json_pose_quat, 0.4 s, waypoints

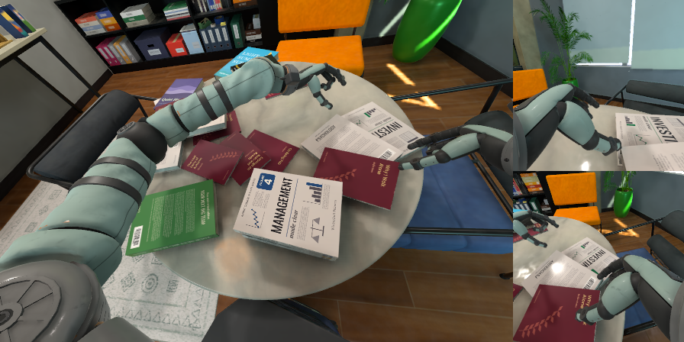R 538 -104 846, 0 69 -73, 91 -30 -28, 40, tips 13 3 105, 12 75 106, 5 37 63. L 709 44 830, -2 -77 -64, -93 24 -26, 41, tips 13 -3 104, 12 -76 105, 5 -36 62. Base. Head 24 36. Camera 276 35 1132, 45 32 -83, 37 -92 -16
{"right": {"position": [0.538, -0.104, 0.846], "rotation": [0.308, -0.781, -0.504, -0.202], "gripper": 0.040, "thumb": [0.013, 0.003, 0.105], "index": [0.012, 0.075, 0.106], "middle": [0.005, 0.037, 0.063]}, "left": {"position": [0.709, 0.044, 0.830], "rotation": [0.246, 0.510, -0.750, 0.343], "gripper": 0.041, "thumb": [0.013, -0.003, 0.104], "index": [0.012, -0.076, 0.105], "middle": [0.005, -0.036, 0.062]}, "base": [0.000, 0.000, 0.000], "head": [0.411, 0.625]}

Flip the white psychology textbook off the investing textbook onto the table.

{"right": {"position": [0.533, -0.107, 0.845], "rotation": [0.327, -0.781, -0.495, -0.194], "gripper": 0.041}, "left": {"middle": [0.005, -0.036, 0.063]}, "head": [0.410, 0.624]}
